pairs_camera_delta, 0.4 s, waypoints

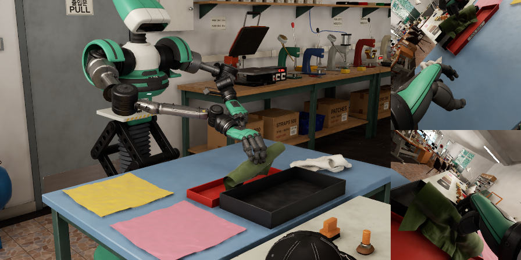R 207 99 1476, 33 94 -13, 58 -31 -75, 16, tips 17 30 124, 21 61 125, 4 61 125, -13 57 123, -28 58 109. L 162 11 1890, 1 98 22, -44 -19 88, 60, tips 15 -9 124, 24 -84 125, 6 -84 125, -10 -40 66, -21 -39 59. Base. Camera 555, -1 -97 -23

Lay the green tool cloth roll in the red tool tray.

R: position x=+2 y=+26 z=+4 rotation rx=-0.2 ry=+0.0 rz=-0.1 grip=-15 thumb thumb_x=+0 thumb_y=+16 thumb_z=-5 index index_x=-1 index_y=-9 index_z=-3 middle middle_x=+0 middle_y=-4 middle_z=-2 ring ring_x=+0 ring_y=-2 ring_z=-1 little little_x=+1 little_y=+1 little_z=+0 | L: position x=+0 y=+0 z=+0 grip=+1 thumb thumb_x=+0 thumb_y=+0 thumb_z=+0 index index_x=+0 index_y=+0 index_z=+0 middle middle_x=+0 middle_y=+0 middle_z=+0 ring ring_x=+0 ring_y=-1 ring_z=+0 little little_x=-1 little_y=+0 little_z=+0
